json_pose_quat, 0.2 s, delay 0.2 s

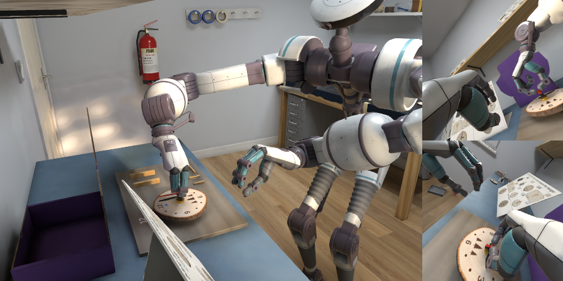R 795 -127 74, -1 0 -100, 46 89 -1, 0, tips 24 43 133, 27 70 135, 9 55 79. L 702 37 126, 81 -10 -58, -57 8 -82, 31, tips 21 -32 153, 30 -83 155, 6 -84 154. Base. Camera 1281 524 551, -64 -67 -37, -72 70 -2
{"right": {"position": [0.795, -0.127, 0.074], "rotation": [0.006, -0.235, -0.972, 0.002], "gripper": 0.000, "thumb": [0.024, 0.043, 0.133], "index": [0.027, 0.070, 0.135], "middle": [0.009, 0.055, 0.079]}, "left": {"position": [0.702, 0.037, 0.126], "rotation": [0.307, -0.585, 0.669, -0.342], "gripper": 0.031, "thumb": [0.021, -0.032, 0.153], "index": [0.030, -0.083, 0.155], "middle": [0.006, -0.084, 0.154]}, "base": [0.000, 0.000, 0.000]}

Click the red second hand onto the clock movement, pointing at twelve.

{"right": {"position": [0.796, -0.127, 0.074], "rotation": [0.038, -0.234, -0.972, 0.004], "thumb": [0.025, 0.049, 0.131], "index": [0.028, 0.064, 0.132]}, "left": {"index": [0.030, -0.083, 0.154], "middle": [0.006, -0.084, 0.155]}}
